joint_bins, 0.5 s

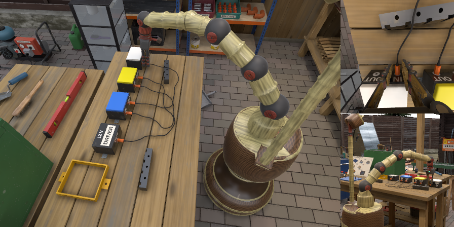R joints 5 42 8 55 2 72 -29, 810 -65 926, 7 3 -100, -39 92 0, 29. Torso joints 57. Base. Camera 154 783 1776, 31 -52 -80, -88 -48 -2

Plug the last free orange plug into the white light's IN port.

128 104 132 145 125 110 130 56 128 128 128 128
